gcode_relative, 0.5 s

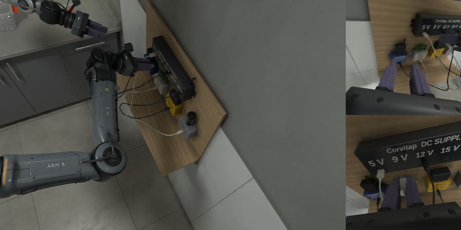R 617 64 312, 88 0 -47, 0 -100 0, 16. L 514 281 328, 83 -39 -41, -43 -90 0, 30. Base. Camera 341 -545 1055, 31 41 -86, 89 -45 10

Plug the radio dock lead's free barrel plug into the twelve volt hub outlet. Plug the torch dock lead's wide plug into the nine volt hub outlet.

T1 G91 G1 X19.3 Y0.0 Z-1.2 A0.0 B0.0 C0.0 S0.0
